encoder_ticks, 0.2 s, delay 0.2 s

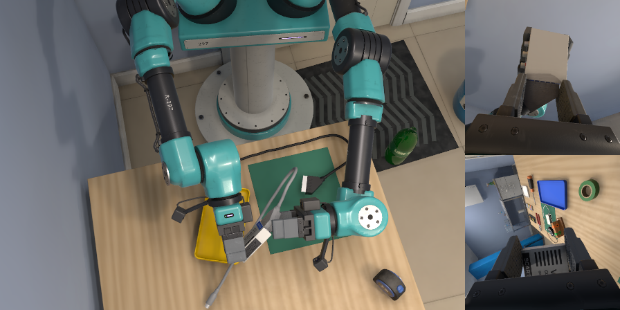R joints -9 51 53 146 -21 103, 911 -84 258, 86 11 -50, -49 -11 -86, 60. L joints -3 68 44 -101 -78 9, 866 4 270, 8 -99 10, 50 13 86, 46. Camera 1166 -47 1358, -39 -3 -92, 5 100 -5
1946,2627,2653,3708,1811,3224,60,2011,2817,2547,904,1164,2154,46

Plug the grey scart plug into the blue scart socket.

1941,2625,2658,3705,1813,3229,50,2010,2789,2600,907,1173,2131,36
